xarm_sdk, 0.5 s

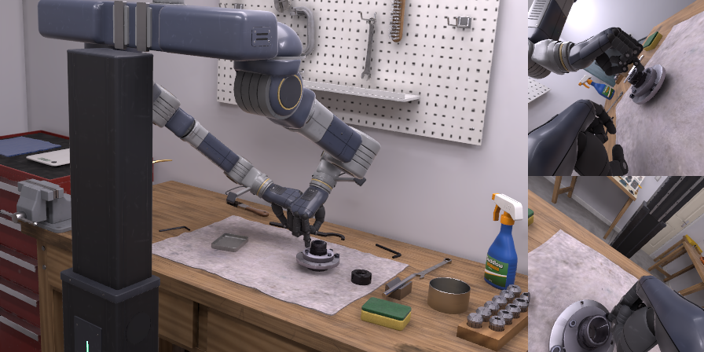R 457 -81 73, 0 0 -100, -99 13 0, 0, tips 21 44 80, 17 48 125, 6 43 74, -10 40 66, -22 39 60. L 572 21 56, 30 -41 -86, 9 91 -41, 8, tips 17 -31 106, 18 -64 107, 7 -44 74, -10 -40 66, -21 -39 59. Base. Camera -932 -956 677, 78 57 -26, 60 -80 4
right.set_servo_cartesian([456.7, -81.1, 72.6, -179.9, -0.2, -97.2])
right.set_gripper_position(0)
right.move_thumb(21.2, 44.2, 80.2)
right.move_index(17.1, 48.0, 124.6)
right.move_middle(6.0, 43.4, 74.4)
right.move_ring(-10.0, 39.7, 66.4)
right.move_little(-22.0, 38.9, 60.0)
left.set_servo_cartesian([572.0, 20.7, 56.2, -154.6, 18.3, -177.2])
left.set_gripper_position(73)
left.move_thumb(17.1, -30.8, 106.0)
left.move_index(17.8, -64.1, 107.4)
left.move_middle(6.7, -43.9, 74.4)
left.move_ring(-9.6, -39.9, 65.7)
left.move_little(-21.0, -39.1, 59.4)
base.move(0.0, 0.0, 0.0)

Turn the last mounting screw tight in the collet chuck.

right.set_servo_cartesian([456.1, -79.2, 72.8, -180.1, -0.1, -85.5])
right.move_thumb(21.2, 44.2, 80.1)
right.move_index(16.6, 48.2, 124.6)
right.move_middle(6.1, 43.2, 74.6)
right.move_ring(-10.0, 39.7, 66.3)
right.move_little(-21.9, 38.9, 59.9)
left.set_servo_cartesian([571.5, 20.4, 56.3, -154.6, 18.3, -177.2])
left.set_gripper_position(75)
left.move_thumb(17.2, -30.7, 106.0)
left.move_index(17.8, -64.1, 107.3)
left.move_middle(6.7, -44.0, 74.4)
left.move_ring(-9.7, -39.8, 65.7)
left.move_little(-20.8, -39.1, 59.5)
